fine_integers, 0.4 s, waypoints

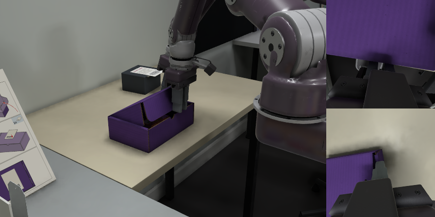R 600 -128 86, 20 16 -97, 6 -99 -15, 0. L 476 -45 92, 4 0 -100, 6 -100 0, 16. Base. Camera -154 782 543, 59 -70 -40, -77 -64 -1
59953,-12768,8586,-29714,-609,-3088,0,47615,-4464,9217,-31385,-899,-573,1623,0,0,0

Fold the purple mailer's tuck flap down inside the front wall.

59741,-12796,7158,-29789,-613,-3012,0,48000,-4543,8862,-31400,-877,-654,1619,-1,-1,-1
